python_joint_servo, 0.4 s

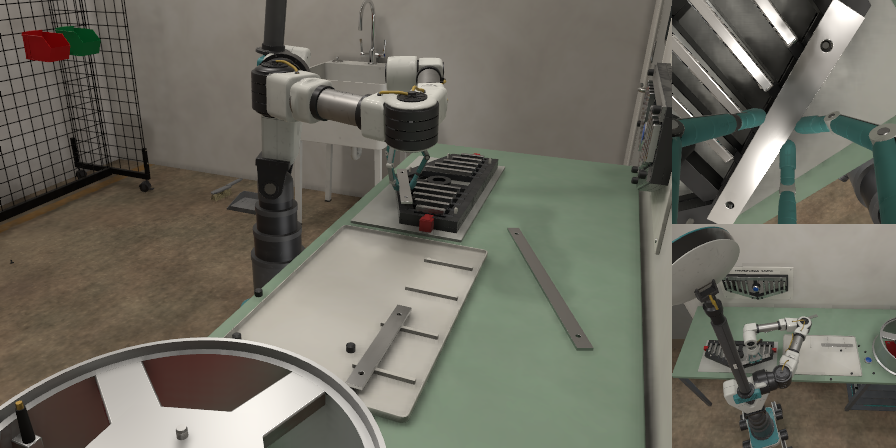R joints 94 41 -84 130 -91 95 85, 355 -77 61, 4 1 -100, -100 -6 -4, 25, tips 0 -25 199, 11 11 198, -12 11 197. Torso joints 264. Base. Camera 349 -1563 611, -10 91 -41, 99 11 0
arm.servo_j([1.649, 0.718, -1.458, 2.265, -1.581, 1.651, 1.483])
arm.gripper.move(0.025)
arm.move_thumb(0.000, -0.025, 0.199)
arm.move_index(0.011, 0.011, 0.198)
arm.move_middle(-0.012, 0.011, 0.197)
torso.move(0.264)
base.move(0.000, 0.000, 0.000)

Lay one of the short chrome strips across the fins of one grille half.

arm.servo_j([1.647, 0.720, -1.481, 2.266, -1.597, 1.633, 1.483])
arm.gripper.move(0.011)
arm.move_thumb(0.000, -0.013, 0.196)
arm.move_index(0.006, 0.003, 0.195)
arm.move_middle(-0.006, 0.004, 0.195)
torso.move(0.265)
